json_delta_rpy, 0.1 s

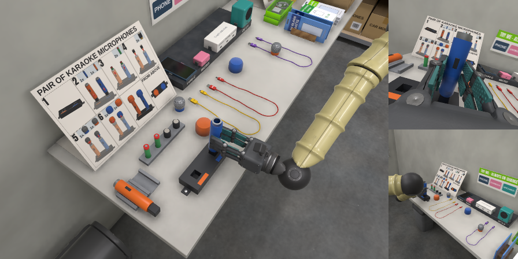R 757 31 114, 96 29 1, 29 -96 -1, 34. Base. Camera 427 439 815, 45 -42 -79, -67 -74 1

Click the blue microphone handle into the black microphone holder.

{"arm": {"position": {"x": -0.1, "y": -0.2, "z": -6.8}, "grip": 0.01}}
